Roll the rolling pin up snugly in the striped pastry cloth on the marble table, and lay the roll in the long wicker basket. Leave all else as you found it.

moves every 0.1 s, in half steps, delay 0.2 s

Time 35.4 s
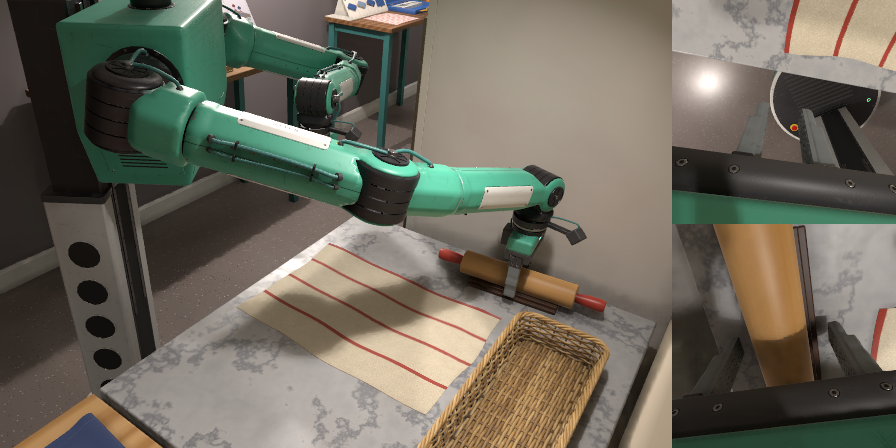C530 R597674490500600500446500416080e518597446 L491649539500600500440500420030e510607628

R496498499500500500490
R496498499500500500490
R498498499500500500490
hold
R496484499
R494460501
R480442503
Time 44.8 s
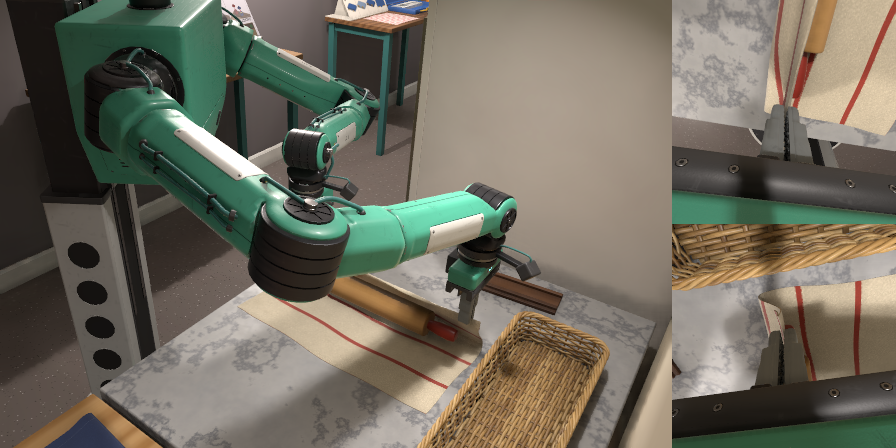C530 R559662445500600501439501421002e488587388 L488662500501600500439501420003e515619588

R475526467 L474530471
R480532476 L478534479
R486536483e493506496 L484536485
R491536490 L490538492
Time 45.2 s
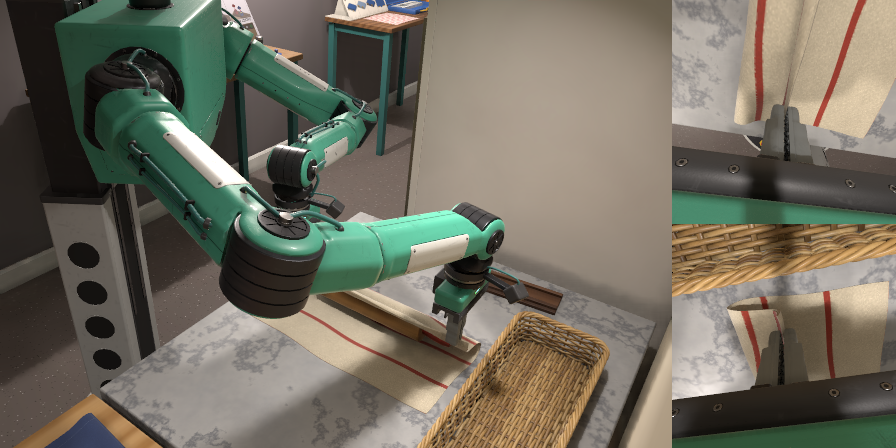C530 R553667437500600500439500420002e482588382 L481667492501600500439501420003e512623579

R497530495 L496536499
R498518499 L496522501
L497510503
hold
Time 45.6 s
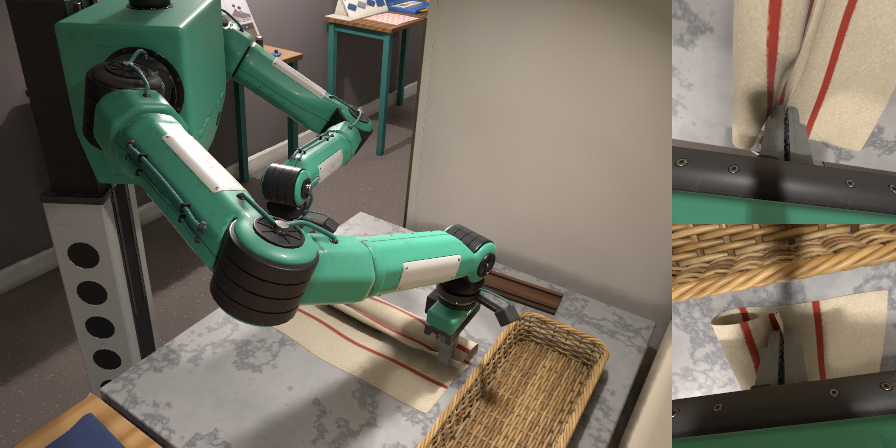C530 R551675434499600500439500420002e480590382 L479674489501600500440500420003e510627576

hold
hold
R502498500500500498540
hold
